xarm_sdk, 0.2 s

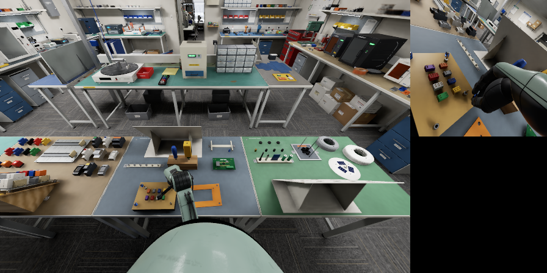R 472 181 77, 3 3 -100, 86 51 4, 5, tips 20 43 149, 31 68 150, 8 67 150, -14 52 68. Base. Head 0 45. Camera 111 0 811, 71 0 -71, 0 -100 0
arm.set_servo_cartesian([472.0, 180.9, 77.3, 177.7, -0.6, 120.9])
arm.set_gripper_position(36)
arm.move_thumb(20.2, 43.2, 148.6)
arm.move_index(30.9, 67.6, 150.3)
arm.move_middle(8.5, 66.7, 149.6)
arm.move_ring(-13.6, 51.9, 67.6)
base.move(0.0, 0.0, 0.0)
head.move(0.1, 45.0)

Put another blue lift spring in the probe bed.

arm.set_servo_cartesian([472.0, 181.1, 67.9, 177.6, -0.6, 121.0])
arm.set_gripper_position(0)
arm.move_thumb(20.8, 51.1, 146.5)
arm.move_index(30.0, 63.5, 149.0)
arm.move_middle(8.2, 62.4, 147.7)
arm.move_ring(-13.5, 52.0, 67.6)
head.move(0.1, 45.1)
